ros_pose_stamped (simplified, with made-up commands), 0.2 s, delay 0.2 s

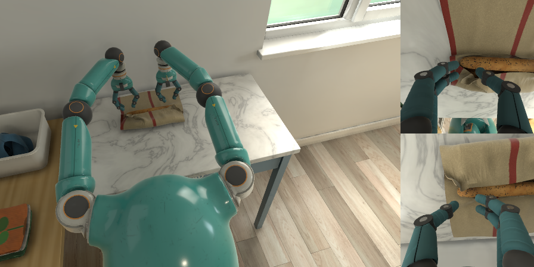R 655 -94 929, -10 0 -100, -2 100 0, 30, tips 0 -24 145, 12 23 147, -12 23 147. L 643 96 926, -14 -1 -99, 3 -100 1, 30, tips 0 24 145, 12 -23 147, -12 -23 147. Base. Camera -313 -28 1748, 65 -14 -75, -22 -98 0
right_pose: {position: {x: 0.6547, y: -0.0940, z: 0.9291}, orientation: {x: 0.011, y: -0.999, z: 0.000, w: 0.050}}
right_gripper: {position: 0.0302}
right_thumb: {thumb_x: 0.0000, thumb_y: -0.0243, thumb_z: 0.1454}
right_index: {index_x: 0.0115, index_y: 0.0226, index_z: 0.1467}
right_middle: {middle_x: -0.0115, middle_y: 0.0234, middle_z: 0.1470}
left_pose: {position: {x: 0.6431, y: 0.0963, z: 0.9258}, orientation: {x: 0.997, y: 0.013, z: -0.070, w: 0.006}}
left_gripper: {position: 0.0303}
left_thumb: {thumb_x: 0.0000, thumb_y: 0.0243, thumb_z: 0.1454}
left_index: {index_x: 0.0115, index_y: -0.0231, index_z: 0.1467}
left_middle: {middle_x: -0.0115, middle_y: -0.0231, middle_z: 0.1466}
base: {forward: 0.0000, left: 0.0000, turn_left: 0.000}

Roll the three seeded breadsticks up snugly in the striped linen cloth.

right_pose: {position: {x: 0.6974, y: -0.1112, z: 0.9183}, orientation: {x: 0.011, y: -0.999, z: -0.002, w: -0.048}}
right_gripper: {position: 0.0304}
right_thumb: {thumb_x: 0.0000, thumb_y: -0.0246, thumb_z: 0.1458}
right_index: {index_x: 0.0115, index_y: 0.0228, index_z: 0.1466}
right_middle: {middle_x: -0.0115, middle_y: 0.0240, middle_z: 0.1464}
left_pose: {position: {x: 0.6764, y: 0.1115, z: 0.9162}, orientation: {x: 0.999, y: 0.014, z: 0.038, w: 0.002}}
left_gripper: {position: 0.0308}
left_thumb: {thumb_x: 0.0000, thumb_y: 0.0243, thumb_z: 0.1456}
left_index: {index_x: 0.0115, index_y: -0.0236, index_z: 0.1468}
left_middle: {middle_x: -0.0115, middle_y: -0.0236, middle_z: 0.1466}
base: {forward: 0.0002, left: 0.0000, turn_left: 0.000}
